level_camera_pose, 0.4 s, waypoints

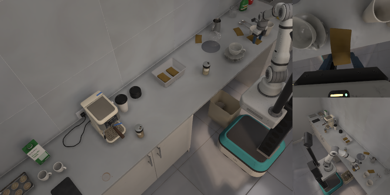R 754 1385 1547, 1 100 0, 83 -1 56, 58. Base. Camera 1534, -8 80 60, 99 11 0
R689846637501600500583499556058 B500500500

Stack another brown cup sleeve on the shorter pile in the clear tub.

R660845629500600500582500557049
